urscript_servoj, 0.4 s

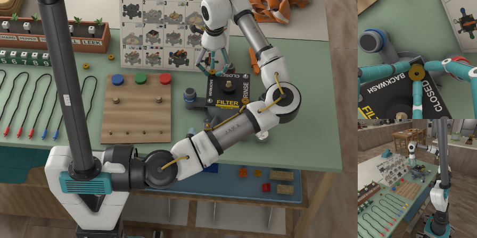R joints 134 64 -105 92 -77 102 -93, 562 -354 136, 1 0 -100, 49 -87 1, 25, tips 0 -19 199, 16 9 199, -16 10 199. Torso joints 173. Base. Camera -538 -305 1411, 57 4 -82, 4 -100 -2
servoj([2.3473, 1.1255, -1.8344, 1.6034, -1.3513, 1.7765, -1.6162])
rq_move(218)
set_thumb([0.000, -0.019, 0.199])
set_index([0.016, 0.009, 0.199])
set_middle([-0.016, 0.010, 0.199])
set_torso([0.173])
set_base([0.000, 0.000, 0.0000])

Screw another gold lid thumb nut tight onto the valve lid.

servoj([2.3467, 1.1248, -1.8341, 1.6019, -1.3496, 1.7768, -1.6161])
rq_move(249)
set_thumb([0.000, 0.002, 0.193])
set_index([-0.009, -0.005, 0.189])
set_middle([0.010, -0.006, 0.189])
set_base([0.000, 0.000, 0.0001])
